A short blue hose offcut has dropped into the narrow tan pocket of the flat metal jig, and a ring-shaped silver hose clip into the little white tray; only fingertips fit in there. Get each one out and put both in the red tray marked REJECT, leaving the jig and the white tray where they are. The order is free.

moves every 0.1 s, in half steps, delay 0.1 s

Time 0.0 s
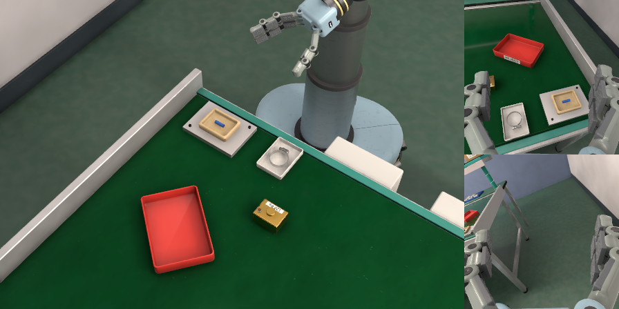C553 R455721679439511422428533561104e543667688 L516714470424536445442500581104e634666506

hold
L498502500504498501500
L496504501509494504500
L494506501517486508500
L489510502526478512460
L485514503537470517460
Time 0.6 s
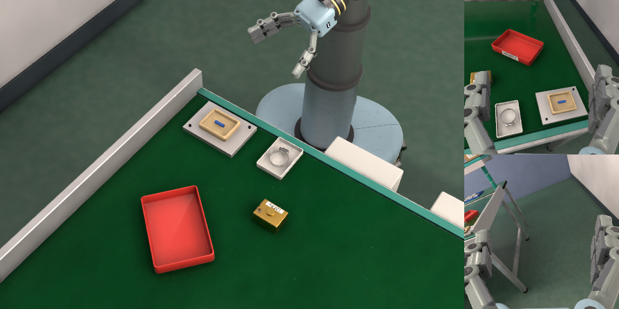C553 R455721679439511422428533561104e543667688 L515715470427538443435488575098e632668509

L481520504547462519460
L479522503555458520460
L476524505557456521460
L476526505559454521460
L476528505559454519470
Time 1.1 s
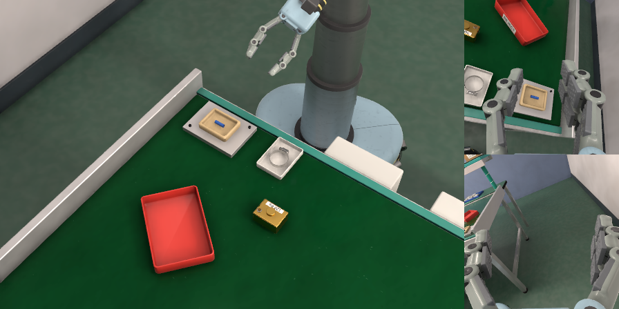C553 R455722679439511422428533561104e543667688 L509721471441554440421448532029e621676516

L474526506560454516500
L474526506561454514500
L474526508563454512500
L474528508564454508500
L474528508562456506500
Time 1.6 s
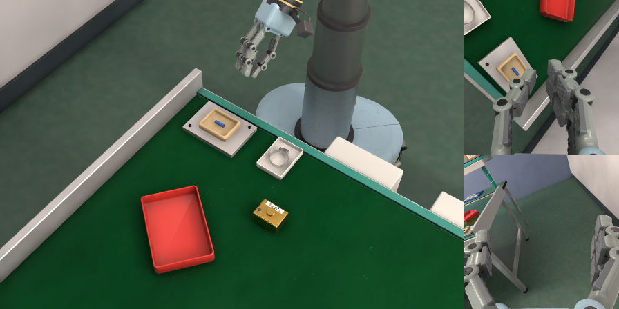C553 R455722679439511422428533561104e543667688 L503728473455577455428439468014e608683506

L474526506559458503500
L478524507553464500500
L480518508546470498500
L487514505533478497500
L491508504521486497500
